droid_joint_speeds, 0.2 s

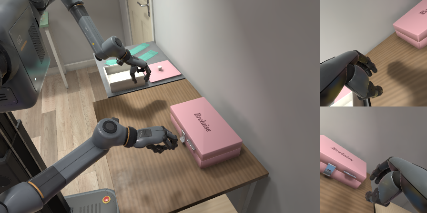R joints -11 41 -43 117 -41 -48 79, 473 -157 163, 43 1 -90, 90 -1 43, 30, tips 17 23 123, 26 70 125, 6 70 125, -13 41 66. L joints 48 92 -102 124 -1 -40 112, 449 321 146, 0 -1 -100, -99 -17 1, 37, tips 17 -20 124, 26 -73 124, 6 -74 125, -13 -40 66. Torso joints 792. Base. Camera 378 -701 793, 12 77 -63, 98 -19 -5

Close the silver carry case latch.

[-0.03, 0.09, 0.05, 0.10, 0.13, -0.02, -0.07, 0.68, 0.000, 0.000, 0.000, 0.000, 0.000, 0.000, 0.000, 0.000, 0.000, 0.000, 0.000, 0.000, 0.00, 0.00, 0.00, 0.00, 0.01, -0.01, 0.00, 0.62, 0.000, 0.000, 0.000, 0.000, 0.000, 0.000, 0.000, 0.000, 0.000, 0.000, 0.000, 0.000, 0.000, 0.000, 0.000, 0.00]
